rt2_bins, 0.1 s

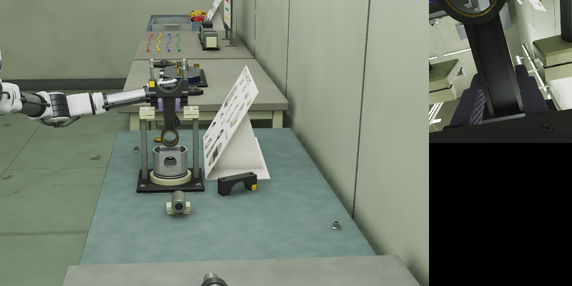R 706 191 226, 0 -100 0, 100 0 1, 35. Base. Camera 721 -1473 641, 6 95 -30, 100 -7 0

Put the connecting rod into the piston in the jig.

0 128 128 126 128 128 128 254 128 128 128
